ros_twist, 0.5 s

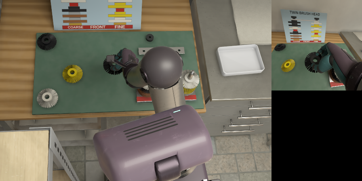R 484 145 212, 23 44 -87, 89 -46 0, 21, tips 15 22 124, 15 71 125, 6 45 63, -10 43 56, -22 42 51. Base. Camera -134 249 1411, 37 -13 -92, -15 -99 8

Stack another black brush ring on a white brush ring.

twist: {linear: {x: -0.076, y: -0.194, z: 0.077}, angular: {x: 0.01, y: -0.01, z: -0.34}}
gripper: {position: 0.006}
thumb: {thumb_x: 0.000, thumb_y: 0.000, thumb_z: 0.000}
index: {index_x: 0.000, index_y: 0.000, index_z: 0.000}
middle: {middle_x: 0.000, middle_y: 0.000, middle_z: 0.000}
ring: {ring_x: 0.000, ring_y: 0.000, ring_z: 0.000}
little: {little_x: 0.000, little_y: 0.000, little_z: 0.000}
cmd_vel: {linear: {x: 0.000, y: 0.000}, angular: {z: 0.000}}
